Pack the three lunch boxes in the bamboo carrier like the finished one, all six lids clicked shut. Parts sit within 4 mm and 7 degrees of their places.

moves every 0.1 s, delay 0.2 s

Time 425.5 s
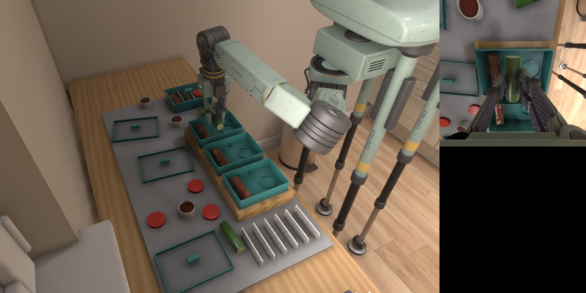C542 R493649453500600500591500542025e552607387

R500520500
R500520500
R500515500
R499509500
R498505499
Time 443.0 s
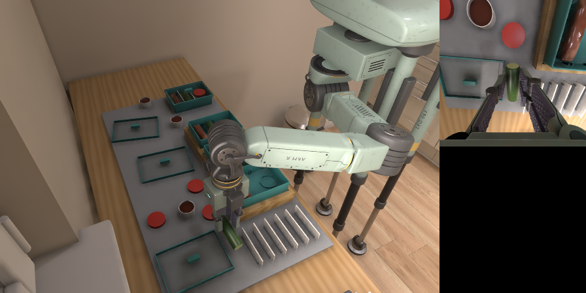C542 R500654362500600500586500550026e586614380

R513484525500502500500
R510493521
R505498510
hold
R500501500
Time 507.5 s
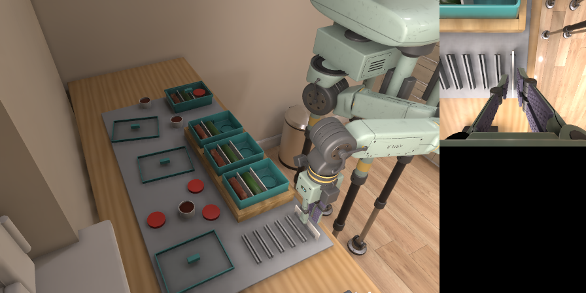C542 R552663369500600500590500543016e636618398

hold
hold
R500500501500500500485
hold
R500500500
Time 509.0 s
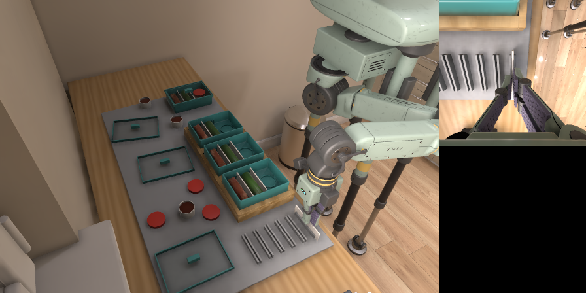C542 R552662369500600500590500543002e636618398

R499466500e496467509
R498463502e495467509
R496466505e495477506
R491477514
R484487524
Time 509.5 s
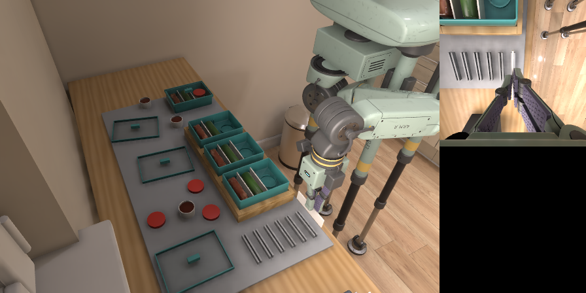C542 R551645370500600500590500543002e634605401

R477496535e490498493
R473499542
R471501544e482497489
R470501545e478497487
R469501546e471504481
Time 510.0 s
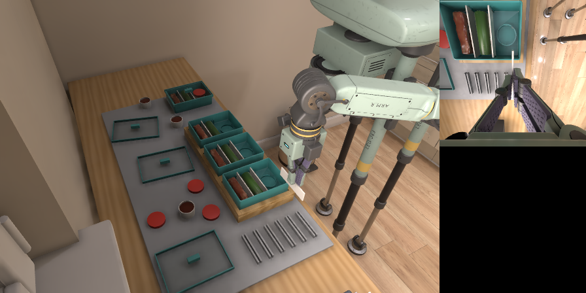C542 R539643388500600499590500543002e627602398

R470500545e468500483
R470500546e464499483
R470500546e459498484
R470500545e457494488
R470500545e451498488
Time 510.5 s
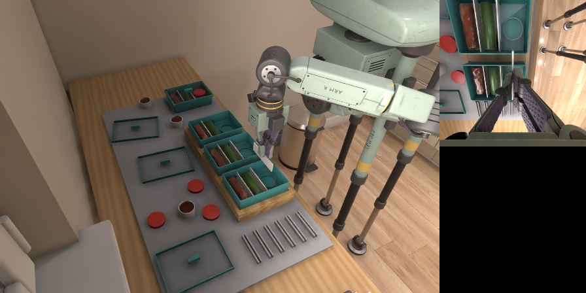C542 R523643412500600499590500543002e608601390

R470500546e449495492
R470501545e446496495
R470500545e444496499
R470500544e442501501
R472502541e444503504
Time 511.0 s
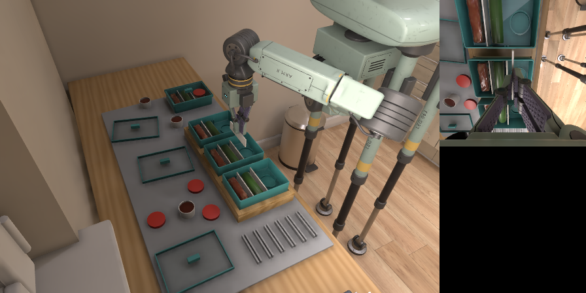C542 R506643439500600500590500543002e580598386

R476505537e453501508
R483505526e466505506
R489504516e475512501
R495503507e485511499
hold
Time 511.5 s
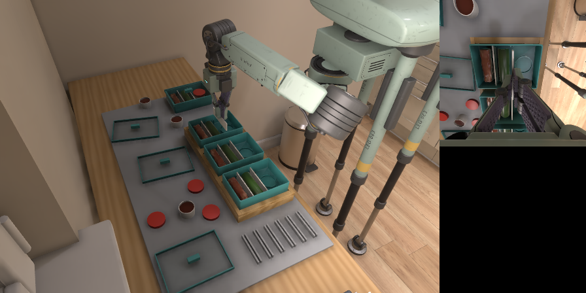C542 R496645454500600500590500543002e557600389

hold
hold
hold
R501500499
R502501498
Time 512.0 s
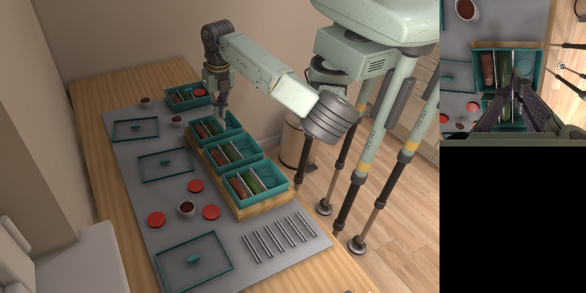C542 R496645454500600500590500543002e556601389

R502502498
R500503499
R500504500
R500505500
R500505500
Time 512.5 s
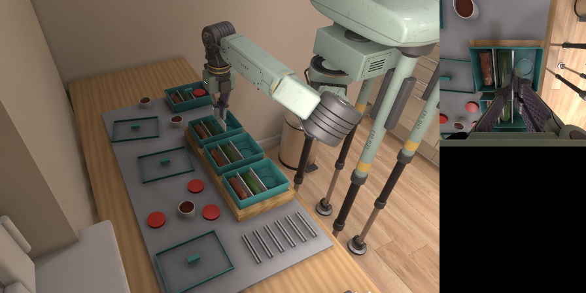C542 R496646454500600500590500543002e556602388

R500505500
R500506500
R500506500
R500506500
R500505500
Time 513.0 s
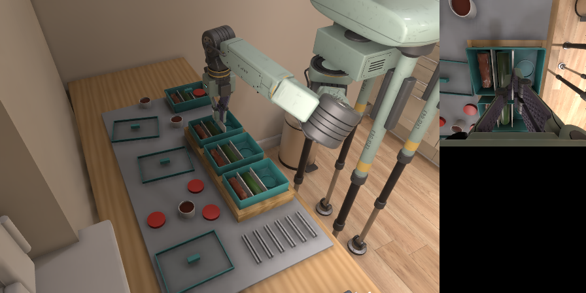C542 R496650454500600500590500543002e556603388

R500505500
R500506500
R500506500
R500505500
R500506500
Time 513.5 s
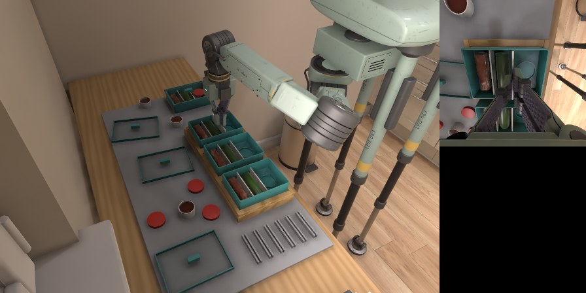C542 R496652454500600500590500543002e556604387

R500506500
R500505500
R500503500500500500510
R500502500
R500501500500500500505
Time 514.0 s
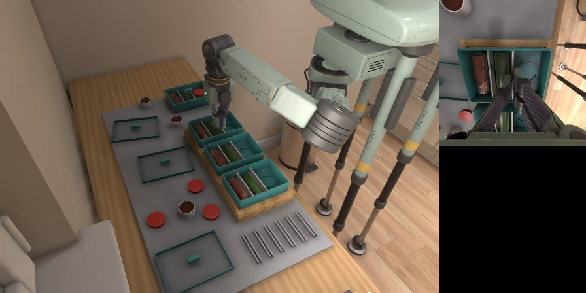C542 R496655454500600500590500543006e556606387

R500500500
hold
hold
hold
hold
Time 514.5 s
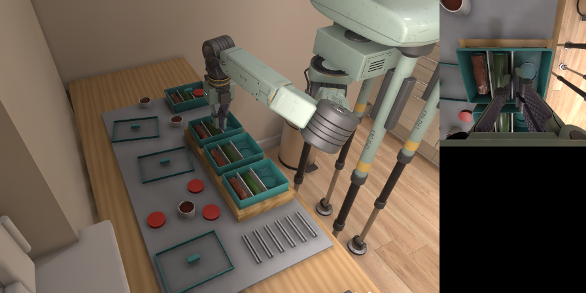C542 R496655454500600500590500543006e556606387

hold
hold
hold
R500495500
R500489500500499500540
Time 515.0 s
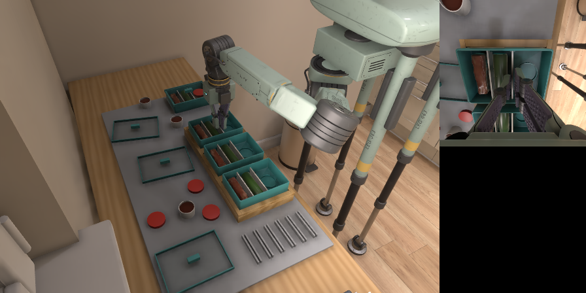C542 R496655454500600500590500543006e556606387

R499485499500499500540
R498485496500499500540
R494490488500495500540
R490496479500491500536
R484500469500486500500
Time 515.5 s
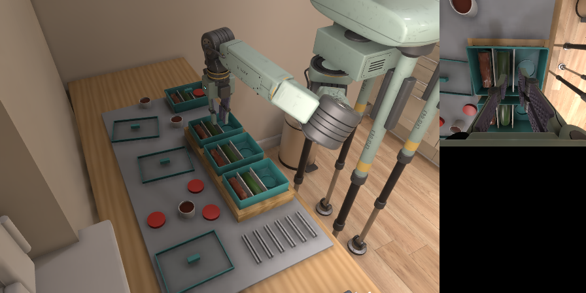C542 R495649452500600500589500546029e557603387

R480500461500483500500
R479500457499482500500
R479500457499482500500
R478500457500481501500
R478500457500481501500
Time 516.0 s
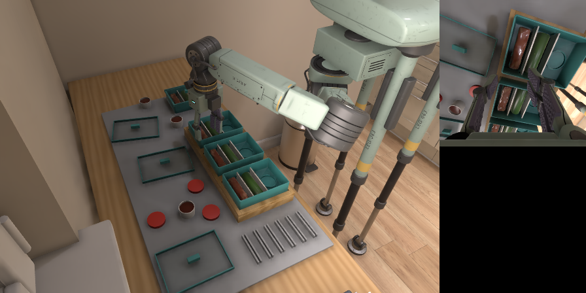C542 R484649429500600500569500572056e561604386

R477500456499481500500
R477501456499481500500
R478505457499481501500
R478509456499481501500
R478513457499481500500
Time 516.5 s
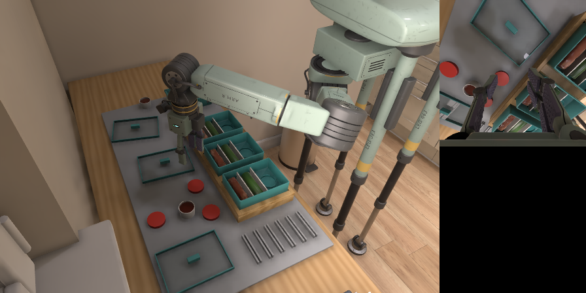C542 R472650406500600500539500592056e559604386

R477516457499481500500
R477517457499481501500
R477517457499481501500
R479516460499482501500
R481515465499485501500
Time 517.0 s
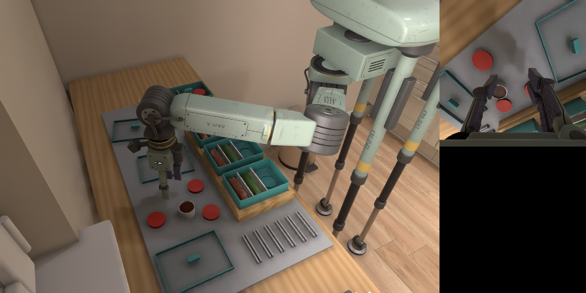C542 R462657385500600500508500600056e551609387

R486511475499489501500
R491507485499493501500
R496503493
hold
R499500501500500500500
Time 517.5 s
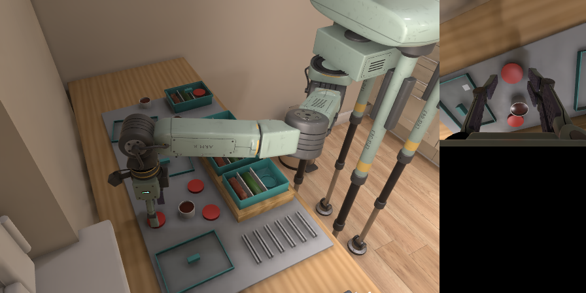C542 R455662373500600500490500600056e544613389

hold
hold
R500509500
R500516501
R500516501
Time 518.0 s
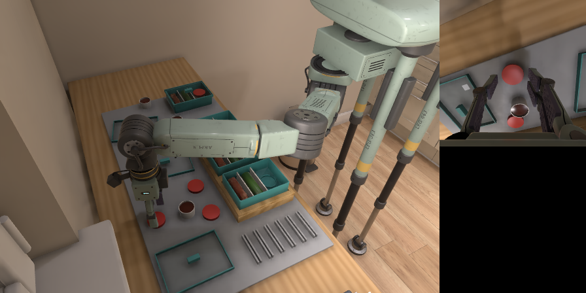C542 R455663373500600500490500600056e544613389

R500509501
R500504500
hold
hold
R500500500500500500482
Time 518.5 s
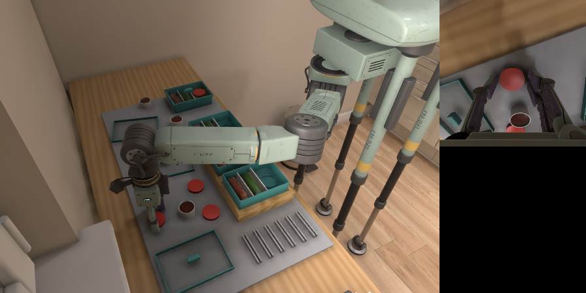C542 R455668373500600500490500600056e544615388

hold
hold
hold
hold
hold
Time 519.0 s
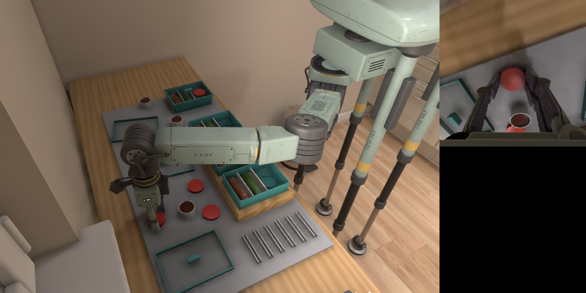C542 R455668373500600500490500599047e544615388

hold
hold
hold
hold
hold
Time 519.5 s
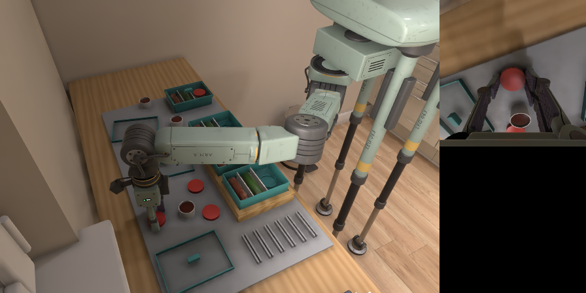C542 R455668373500600500490500599046e544615388

hold
hold
hold
hold
hold
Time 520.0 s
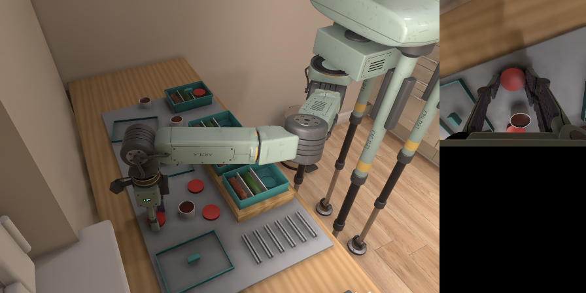C542 R455668373500600500490500600046e544615388

R500496500500499499500
R501490501500497499500
R503482501501493498500
R505477500501489496500
R506480500501486495500
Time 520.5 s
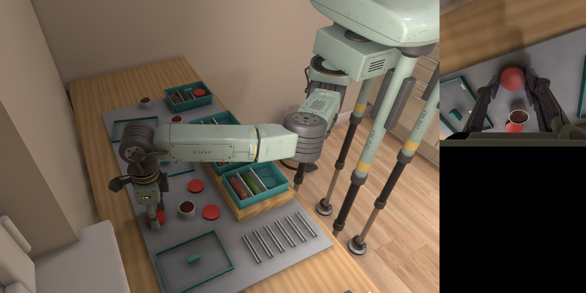C542 R456664373501600500485500599046e543614389

R507487501501485495500
R506494501501486495500
R505498500501488495500
R504500500500492497500
R502500500500495498500
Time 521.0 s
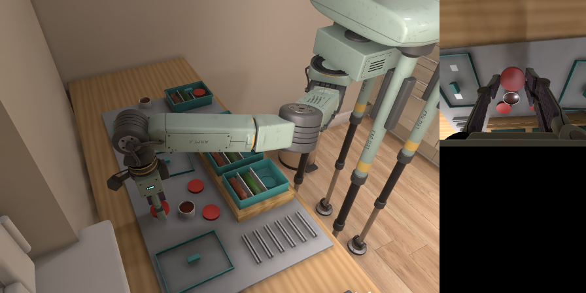C542 R459658374510599504461500592046e540610392

R501500500
hold
hold
hold
hold
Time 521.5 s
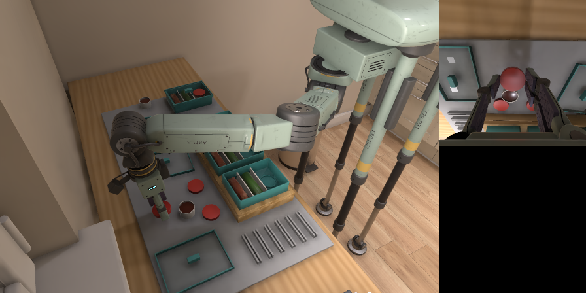C542 R460658374511599504457501590046e540610392

hold
R499500499
R499500498
R499500499
hold
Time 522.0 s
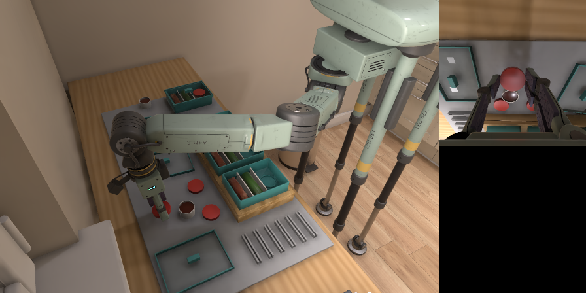C542 R459658373511599504457501590046e539610392

hold
hold
R510501503
R520503508
R526502510
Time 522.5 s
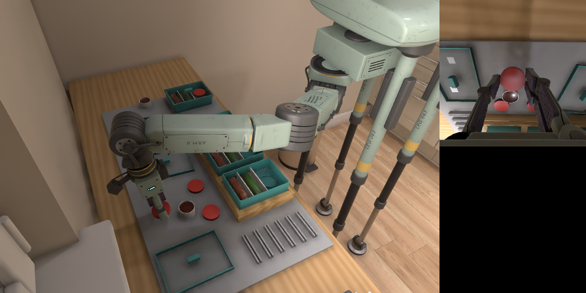C542 R462659374511599504457502590046e541610391

R527501510
R524502509
R518504507
R510505504
R503505501
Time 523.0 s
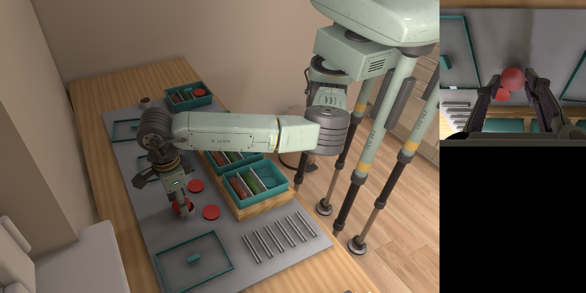C542 R473660379511599504457501590046e556608386

R501504500
hold
R501501500
R502501501
hold
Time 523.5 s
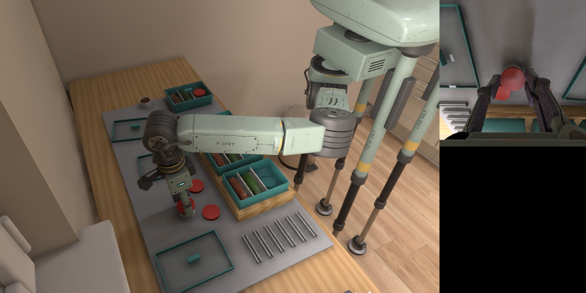C542 R474662379511599504457501590046e557609385

R501500500
R501502500499500502500
R501503500498500505500
R501503501498500506500
R501502501498500506500
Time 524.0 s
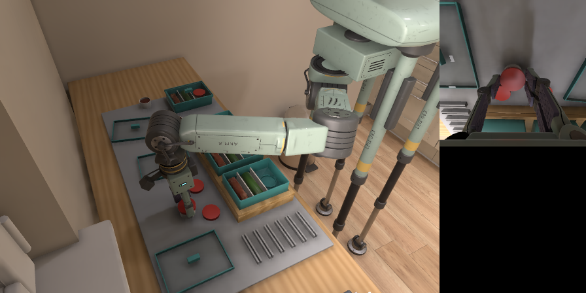C542 R475663379508600503457501590046e560609384

R501501500498500505500
R500501500499500504500
R500501500
hold
hold
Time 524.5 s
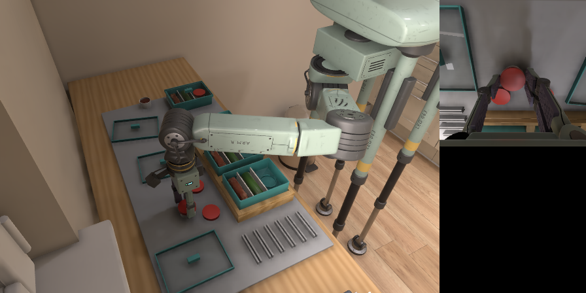C542 R475663379500600500457500590046e565609383

R500504500
R500508500
R500510500
R500513500
R500514500
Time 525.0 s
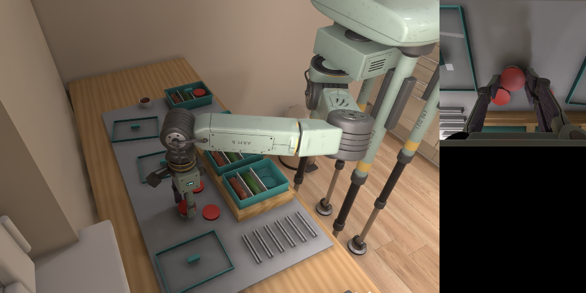C542 R475663379499600500457500590047e565609383

R500513499
hold
hold
R500504500
R500498500
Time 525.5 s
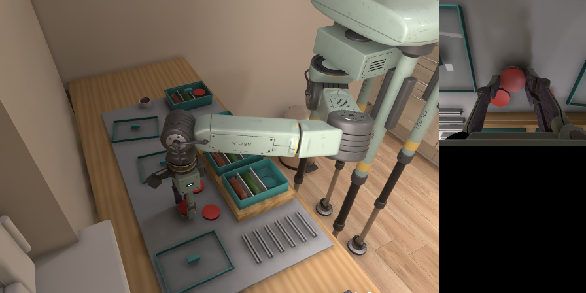C542 R475664379499600500457500590046e565609383

R500493500
R500486500
R502477501
R505469502
R514465505
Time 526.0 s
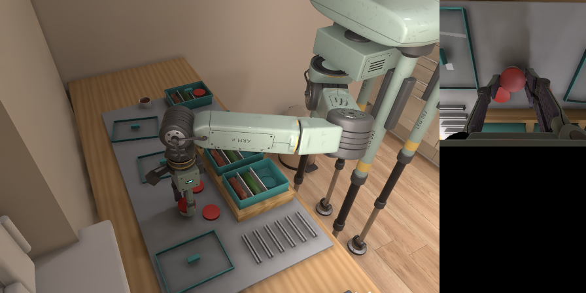C542 R476657380500600500457500590046e565607384

R524466509
R534476512
R542485515
R547494517
R550498518
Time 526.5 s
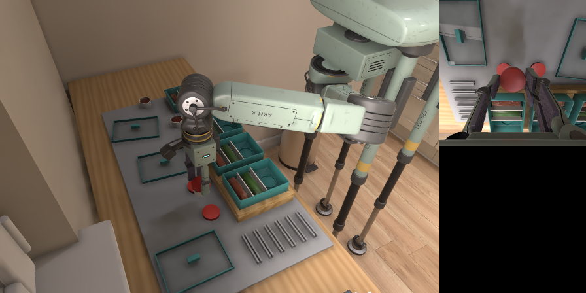C542 R492644385499600499457500590046e579599386

R550501519e546507502
R549501518e545511502
R547501517e543509506
R547502517
R542504515
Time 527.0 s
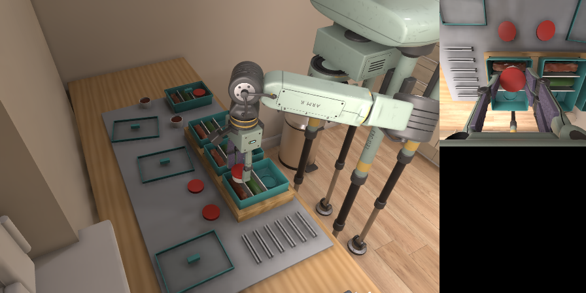C542 R517644395499600499457500590046e604601388

R534506513
R520505508
R510504504
R504502501
hold
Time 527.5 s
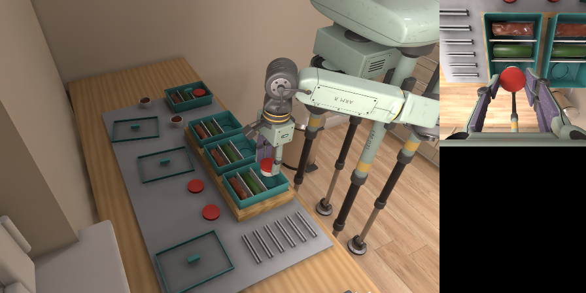C542 R530646400500600500457500590046e618604392

R500500500
hold
R500501500
R500506500
R500511501
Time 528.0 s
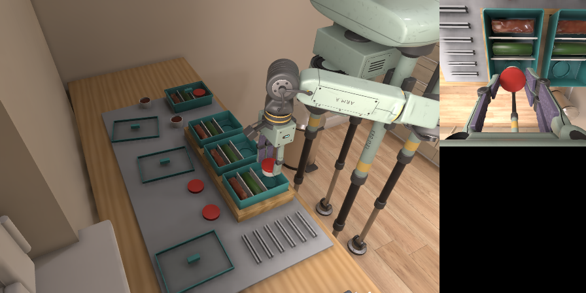C542 R530646400500600500457500590046e618604392

R500515500
R500516500
R500516500
R500515500
R500511500
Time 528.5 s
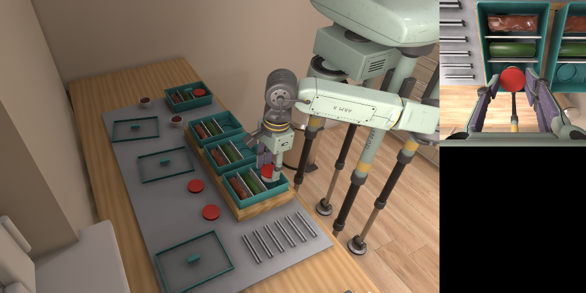C542 R530654400500600500457500590046e619607391

R500507500
hold
hold
R500500500500500500510
R500500500500500500509
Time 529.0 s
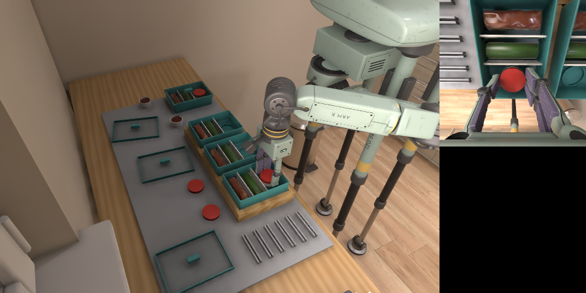C542 R530657400500600500457500590046e619609391

hold
hold
hold
R500495500
R500489500
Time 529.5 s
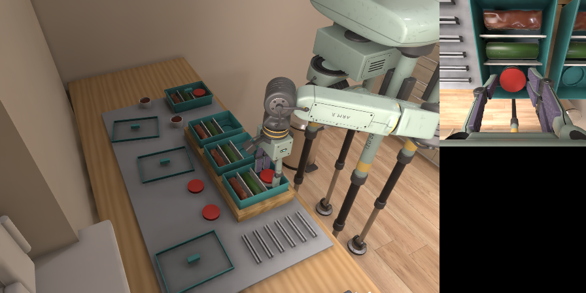C542 R530657400500600500457500590055e619609391

R500483500
R500481500
R500486500
R500493500
hold
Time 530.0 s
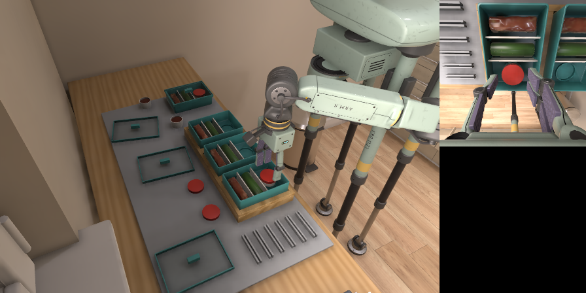C542 R530649400500600500457500590055e619605392

hold
R498500499
R494500496
R484500491
R474500486
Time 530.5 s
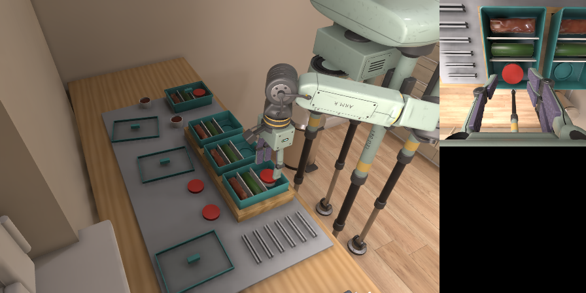C542 R528649399500600500457500590055e617605391

R463501481
R456501477
R453500475
R454500475
R456501476
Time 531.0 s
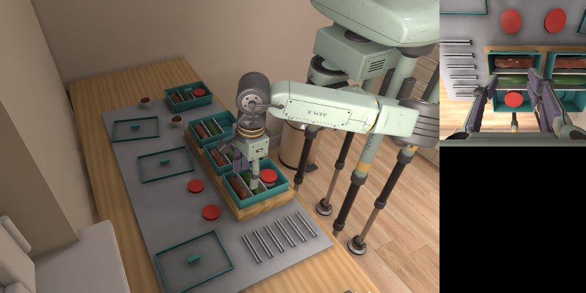C542 R510649389501600501457500590055e598603386

R460505478
R470512484
R480519489
R490525494
R497527498
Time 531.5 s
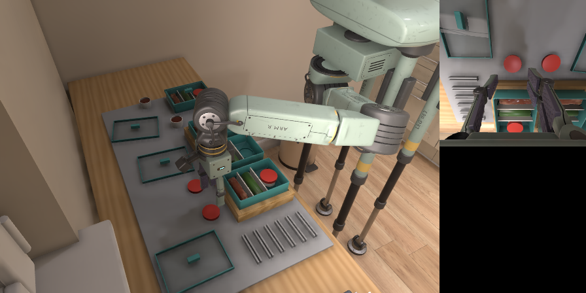C542 R491655379501600501457500590055e580606383

R500521500
R500512500
R500506500
hold
hold
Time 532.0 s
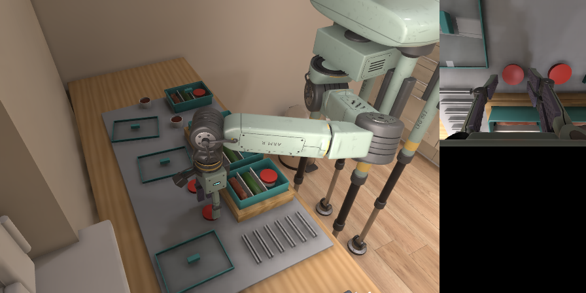C542 R490663378500600500457500590055e580610381

hold
R501508501
R501516501
R500516501
R499510501
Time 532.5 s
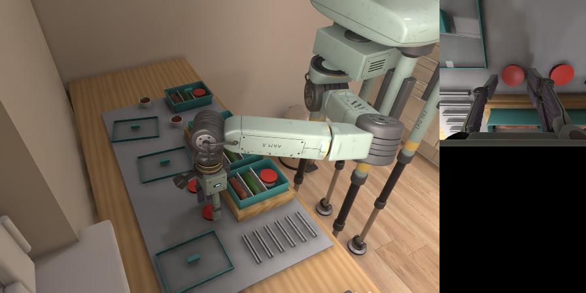C542 R491667379500600500457500590055e581611381

R500504501
hold
hold
R500500500500500500483
hold
